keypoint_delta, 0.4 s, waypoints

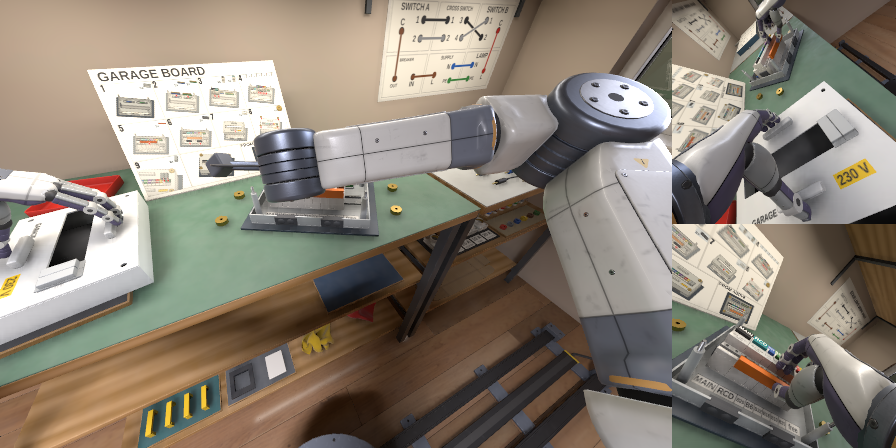R -54 247 411, 3 90 44, 6 -44 90, 20, tips 15 30 124, 24 64 125, 6 64 125, -10 40 66, -21 39 59. L -458 267 274, 2 100 1, -83 2 -55, 96, tips 16 27 116, 21 -116 118, 4 -116 120, -13 -116 117, -28 -106 101. Base. Head -2 41. Camera 336, 0 66 75, 100 0 0

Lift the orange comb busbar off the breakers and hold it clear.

R499519500501501500502500499i500500500m500500499r500500500l500500500 L500470500499500500499500500t499508492i500489491m500488490r500487489l498484486 B500500500
